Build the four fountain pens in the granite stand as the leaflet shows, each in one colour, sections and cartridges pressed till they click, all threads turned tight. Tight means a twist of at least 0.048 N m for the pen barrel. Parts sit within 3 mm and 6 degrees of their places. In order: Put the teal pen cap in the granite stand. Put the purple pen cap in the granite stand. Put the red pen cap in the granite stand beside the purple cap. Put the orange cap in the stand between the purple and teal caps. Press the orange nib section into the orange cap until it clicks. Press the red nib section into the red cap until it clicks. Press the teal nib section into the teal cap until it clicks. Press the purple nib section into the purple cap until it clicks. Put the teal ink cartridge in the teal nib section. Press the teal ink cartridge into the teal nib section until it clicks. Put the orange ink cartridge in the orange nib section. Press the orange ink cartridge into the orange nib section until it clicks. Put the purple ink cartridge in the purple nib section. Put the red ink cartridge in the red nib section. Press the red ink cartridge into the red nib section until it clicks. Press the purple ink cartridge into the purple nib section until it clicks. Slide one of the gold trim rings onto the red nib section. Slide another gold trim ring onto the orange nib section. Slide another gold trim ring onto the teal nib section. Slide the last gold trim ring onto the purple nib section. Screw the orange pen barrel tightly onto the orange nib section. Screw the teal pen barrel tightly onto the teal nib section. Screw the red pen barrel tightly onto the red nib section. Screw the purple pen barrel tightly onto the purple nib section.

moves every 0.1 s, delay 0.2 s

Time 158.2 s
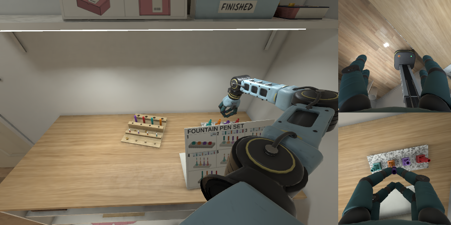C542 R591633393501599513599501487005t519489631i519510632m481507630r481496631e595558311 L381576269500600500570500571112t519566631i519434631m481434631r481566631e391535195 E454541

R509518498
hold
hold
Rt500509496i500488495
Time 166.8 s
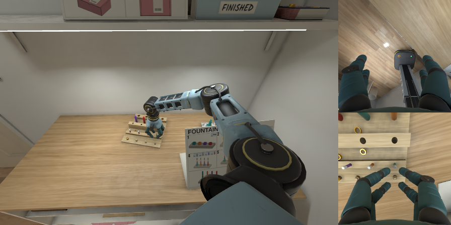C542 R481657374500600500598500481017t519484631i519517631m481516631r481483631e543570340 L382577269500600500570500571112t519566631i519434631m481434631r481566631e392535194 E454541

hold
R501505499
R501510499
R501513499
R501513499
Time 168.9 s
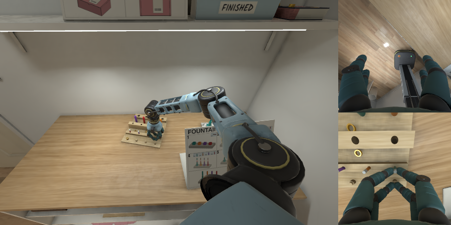C542 R481662374500600500598500481001t518493631i519510631m481505631r481494630e541572340 L382577269500600500570500571112t519566631i519434631m481434631r481566631e392535194 E454541

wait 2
Rt500507497i500488495m500491495r500509496
Rt500500501i500499500m500501500r500501500
Rt500498500i500502500m500502500r500498500
Rt500496500i500504500m500504500r500496500
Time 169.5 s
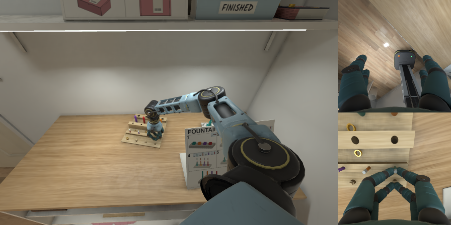C542 R481662374500600500598500481001t518493631i519510631m481505630r481494630e541572340 L382577269500600500570500571112t519566631i519434631m481434631r481566631e392535194 E454541

Rt500493499i500507499m500507500r500494500
Rt500492499m500507500r500494500
Rt500496500i500502500
Ri500499500r500497500
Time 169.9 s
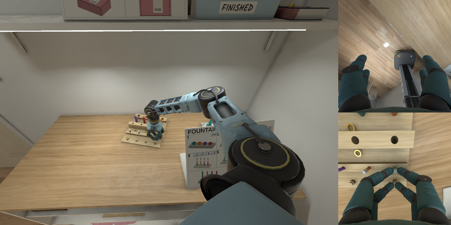C542 R481662374500600500598500481012t518487631i519515631m481510631r481489630e541572340 L382577269500600500570500571112t519566631i519434631m481434631r481566631e392535194 E454541

Rm500502500
Rr500499501
hold
hold
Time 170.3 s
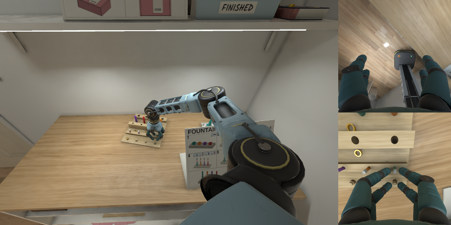C542 R481662374500600500598500481015t518485631i519516631m481514631r481486630e541572340 L382577269500600500570500571112t519566631i519434631m481434631r481566631e392535194 E454541

R501499499
R501499500t500505500i500495500m500496500r500505500
Rr500506500
Rt500506500i500495500m500496500
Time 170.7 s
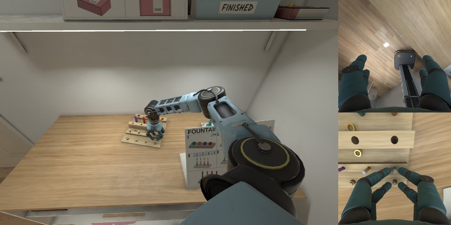C542 R481662374500600500598500481013t518486631i519515631m481515631r481486631e541572340 L382577269500600500570500571112t519566631i519434631m481434631r481566631e392535194 E454541

Rt500506500i500495500m500496500r500506500
Rt500506500i500495500m500496500r500506500
Rt500500499i500499500m500496501
R501499499t500499499m500496500
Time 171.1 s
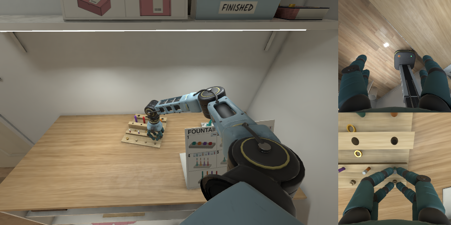C542 R481662374500600500598500481004t518491632i519511632m481510631r481493631e541572340 L382577269500600500570500571112t519566631i519434631m481434631r481566631e392535194 E454541

Rm500495500
Rt500509497i500490496m500493496r500509496
Rt500514495i500482492m500486492r500516491
Rt500517493i500477488m500481488r500522487
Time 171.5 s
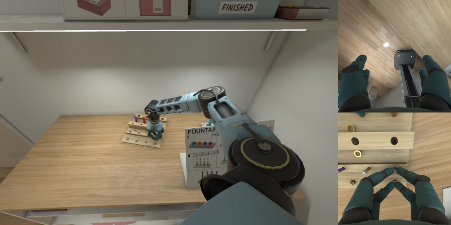C542 R482662374500600500598500481003t518492631i519511632m481507631r481495632e541572339 L382577269500600500570500571112t519566631i519434631m481434631r481566631e392535194 E454541

Ri500476488
hold
Rt500510496i500482492m500488494r500514493
Rt500506498i500488495m500493497r500509496
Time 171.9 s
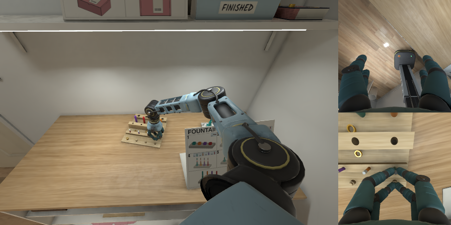C542 R482662374500600500598500481001t518493631i519510632m481506630r481496631e541572340 L382577269500600500570500571112t519566631i519434631m481434631r481566631e392535194 E454541

hold
Rt500507497
hold
hold
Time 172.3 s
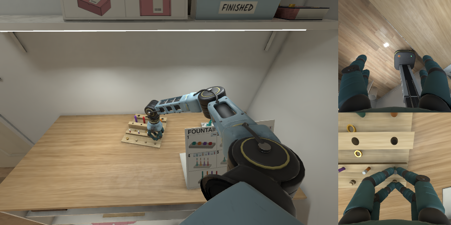C542 R482662374500600500598500481002t518493631i519510632m481507631r481496631e541572340 L382577269500600500570500571112t519566631i519434631m481434631r481566631e392535194 E454541

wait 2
Rt500504499i500494498m500496499r500505498
Rt500499500i500499500m500499500r500499500
Rt500498500i500502500m500502500r500498500
Rt500496500i500504500m500504500r500496500
Rt500493499i500507499m500507499r500491499
